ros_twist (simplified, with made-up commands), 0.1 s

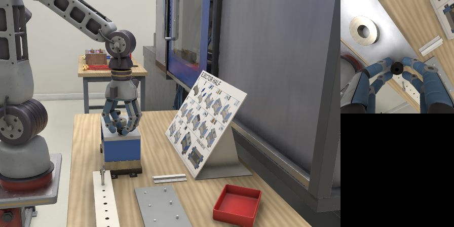R 611 -109 999, 0 0 -100, 80 -60 0, 21, tips 18 -19 147, 18 19 146, -18 19 146, -18 -19 147. Base. Camera 504 -1166 1353, 23 93 -28, 97 -23 2

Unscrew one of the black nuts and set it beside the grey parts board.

twist: {linear: {x: 0.000, y: 0.000, z: 0.000}, angular: {x: 0.02, y: -0.07, z: -2.26}}
gripper: {position: 0.022}
thumb: {thumb_x: 0.000, thumb_y: 0.000, thumb_z: 0.000}
index: {index_x: 0.000, index_y: 0.000, index_z: 0.000}
middle: {middle_x: 0.000, middle_y: 0.000, middle_z: 0.000}
ring: {ring_x: 0.000, ring_y: 0.000, ring_z: 0.000}
cmd_vel: {linear: {x: 0.000, y: 0.000}, angular: {z: 0.00}}
